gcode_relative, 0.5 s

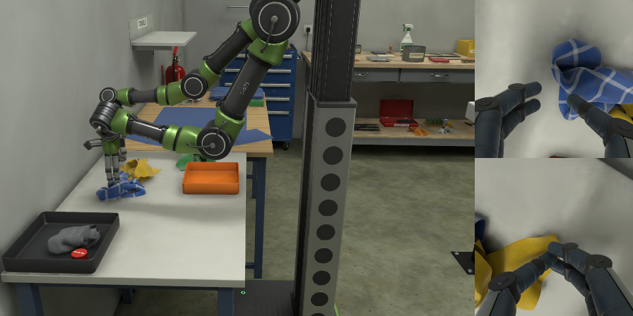R 643 -215 44, 0 0 -100, 50 -87 0, 0, tips 0 -5 145, 12 1 146, -12 2 147. L 590 69 92, 0 0 -100, 17 -99 0, 30, tips 0 24 146, 12 -23 147, -12 -23 147. Base. Camera 180 1397 686, 0 -93 -37, -100 -1 1

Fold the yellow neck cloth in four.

T1 G91 G1 X-0.7 Y0.6 Z-0.1 A0.0 B0.0 C0.0 S25.4
T1 M100 (thumb) 0.0 -18.9 0.7
T1 M100 (index) 0.0 18.8 0.9
T1 M100 (middle) 0.0 18.6 1.0
T2 G91 G1 X0.0 Y0.0 Z0.0 A0.0 B0.0 C0.0 S30.2
